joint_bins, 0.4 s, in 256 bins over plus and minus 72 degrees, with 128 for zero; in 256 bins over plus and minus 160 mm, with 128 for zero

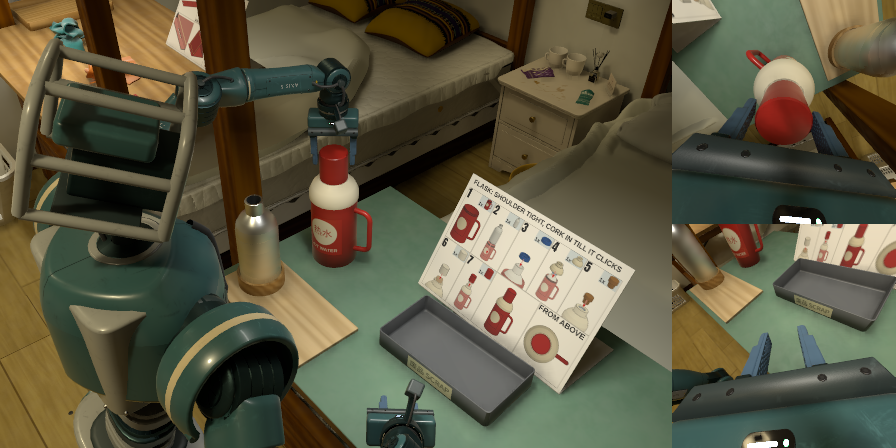R joints -32 43 8 127 79 -41 -47, 355 -223 148, 58 64 -51, 75 -67 1, 38. L joints 105 24 -123 43 -61 83 -119, 629 292 293, 0 0 -100, -75 66 0, 74. Torso joints 489. Base. Camera -194 -727 1156, 49 60 -63, 77 -63 0

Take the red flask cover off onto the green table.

128 128 128 128 128 128 128 88 128 128 128 128 128 127 128 131 128 128 128 128
